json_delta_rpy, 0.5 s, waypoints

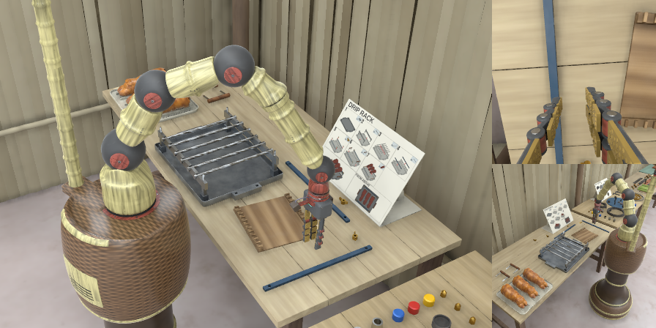R 395 -447 98, -1 1 -100, 36 93 1, 34. Base. Camera -868 -1259 1462, 61 53 -58, 66 -75 0

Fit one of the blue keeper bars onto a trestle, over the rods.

{"arm": {"position": {"x": -11.7, "y": -38.2, "z": -32.9}, "rotation": {"roll": -0.6, "pitch": 0.2, "yaw": 0.0}}, "base": {"forward": -0.1, "left": -0.1, "turn_left": 0.0}}
